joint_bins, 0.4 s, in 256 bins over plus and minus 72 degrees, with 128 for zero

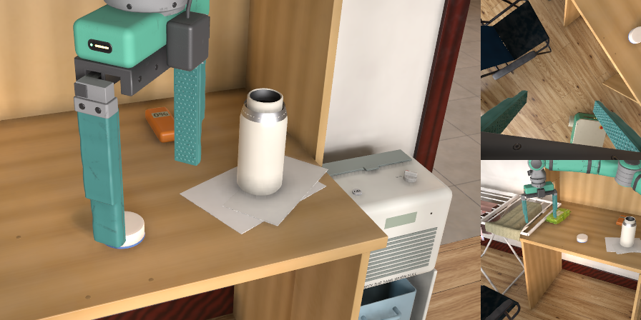R joints -6 103 -91 65 102 -95 71, 639 433 360, 0 0 -100, 0 -100 0, 128. Camera 393 863 683, 31 -80 -51, -92 -38 4

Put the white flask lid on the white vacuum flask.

131 127 128 130 126 130 126 199
